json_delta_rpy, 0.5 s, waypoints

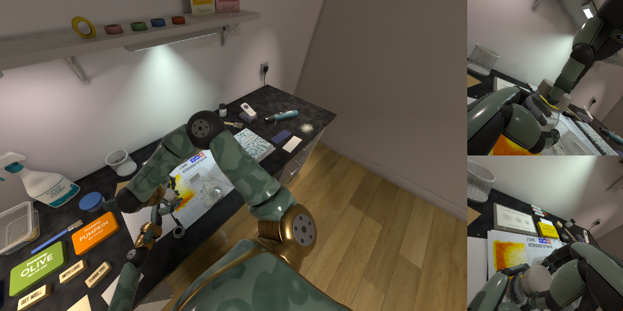R 421 -122 907, 4 2 -100, 51 -86 0, 35, tips 10 14 104, 18 62 105, 3 61 105. L 414 -146 856, -23 -96 -13, -97 24 -5, 18, tips 12 -24 102, 17 -57 103, 3 -52 103. Camera 103 -62 1387, 38 -52 -76, -80 -60 0

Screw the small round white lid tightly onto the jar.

{"right": {"position": {"x": -0.4, "y": 1.3, "z": -0.1}, "rotation": {"roll": 0.5, "pitch": 0.5, "yaw": -15.8}, "grip": 0.25, "thumb": {"thumb_x": 8.3, "thumb_y": 36.3, "thumb_z": -13.3}, "index": {"index_x": -0.8, "index_y": -24.9, "index_z": -8.9}, "middle": {"middle_x": 1.0, "middle_y": -13.3, "middle_z": -4.7}}, "left": {"position": {"x": 0.6, "y": -0.4, "z": 0.2}, "rotation": {"roll": 0.0, "pitch": 0.0, "yaw": 0.1}, "grip": 0.04, "thumb": {"thumb_x": 4.5, "thumb_y": -30.9, "thumb_z": -12.9}, "index": {"index_x": 0.2, "index_y": 17.3, "index_z": -4.7}, "middle": {"middle_x": 1.4, "middle_y": 14.9, "middle_z": -7.3}}}
